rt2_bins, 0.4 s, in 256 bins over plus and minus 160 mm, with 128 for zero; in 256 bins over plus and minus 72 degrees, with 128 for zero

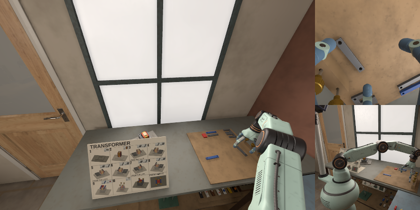R 459 -466 80, -3 21 -98, 81 58 10, 107, tips 0 -62 147, 53 30 146, -54 31 146. Base. Camera 56 199 734, 84 -11 -53, -13 -99 0

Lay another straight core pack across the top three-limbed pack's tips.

0 128 128 103 127 129 129 62 128 128 128 128 128 128 128 128 128 128 128 128
